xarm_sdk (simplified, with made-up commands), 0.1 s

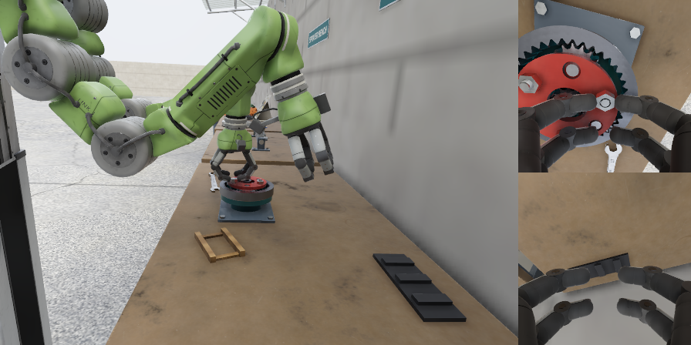R 547 -352 197, 40 -13 -91, 48 87 8, 25, tips 18 -21 131, 18 21 130, -18 20 131, -18 -20 131. L 469 -5 88, 0 10 -99, -100 6 0, 16, tips 18 17 130, 18 -15 131, -18 -14 130, -18 13 130. Base. Camera 257 -848 346, 31 91 -26, 95 -31 5
right.set_servo_cartesian([547.1, -352.1, 197.1, 174.7, 24.5, 148.9])
right.set_gripper_position(170)
right.move_thumb(18.0, -20.6, 130.6)
right.move_index(18.4, 20.6, 130.5)
right.move_middle(-18.4, 19.9, 130.6)
right.move_ring(-18.4, -20.0, 130.6)
left.set_servo_cartesian([469.2, -5.3, 88.1, 179.9, 5.7, -93.2])
left.set_gripper_position(105)
left.move_thumb(18.3, 16.5, 130.5)
left.move_index(18.4, -15.1, 131.0)
left.move_middle(-18.4, -13.8, 130.1)
left.move_ring(-18.4, 13.4, 130.1)
base.move(0.0, 0.0, 0.0)

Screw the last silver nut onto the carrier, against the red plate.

right.set_servo_cartesian([546.9, -352.2, 197.4, 174.8, 24.5, 149.0])
right.move_thumb(18.0, -20.5, 130.6)
right.move_index(18.4, 21.2, 130.4)
right.move_middle(-18.4, 20.1, 130.7)
right.move_ring(-18.4, -20.2, 130.4)
left.set_servo_cartesian([474.2, -7.0, 88.4, 179.8, 5.8, -109.1])
left.set_gripper_position(0)
left.move_thumb(18.3, 9.3, 126.4)
left.move_index(18.4, -3.1, 124.5)
left.move_middle(-18.4, -4.6, 124.5)
left.move_ring(-18.4, 4.2, 124.5)
